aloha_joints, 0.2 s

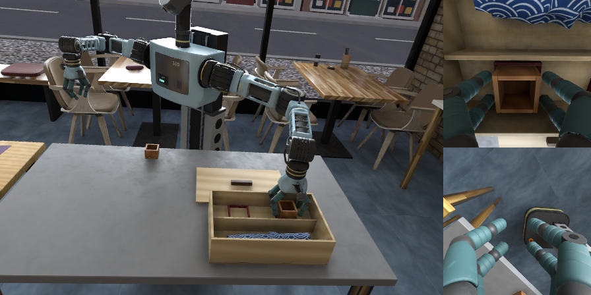R joints 114 99 -105 129 -87 99 26, 330 -379 160, 0 0 -100, -100 -9 0, 27, tips 18 -21 131, 19 21 131, -19 21 131, -19 -21 131. L joints 111 110 -113 81 -96 86 -78, 269 667 67, 0 0 -100, 64 -77 0, 64, tips 18 40 131, 19 -40 131, -19 -40 131, -19 40 131. Torso joints 656. Base. Camera 1020 904 704, -72 -49 -50, -60 80 8
[1.945, 1.912, -1.967, 1.407, -1.684, 1.506, -1.355, 0.57, 0.018, 0.040, 0.131, 0.019, -0.040, 0.131, -0.019, -0.040, 0.131, -0.019, 0.040, 0.131, 1.996, 1.726, -1.838, 2.260, -1.520, 1.733, 0.460, 0.24, 0.018, -0.021, 0.131, 0.019, 0.021, 0.131, -0.019, 0.021, 0.131, -0.019, -0.021, 0.131, 0.656, 0.000, 0.000, 0.000]

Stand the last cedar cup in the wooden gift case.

[1.948, 1.914, -1.954, 1.411, -1.688, 1.522, -1.354, 0.57, 0.018, 0.040, 0.131, 0.019, -0.040, 0.131, -0.019, -0.040, 0.131, -0.019, 0.039, 0.131, 1.996, 1.726, -1.837, 2.260, -1.520, 1.734, 0.460, 0.24, 0.018, -0.022, 0.130, 0.019, 0.022, 0.131, -0.019, 0.022, 0.131, -0.019, -0.021, 0.131, 0.656, 0.000, 0.000, 0.000]
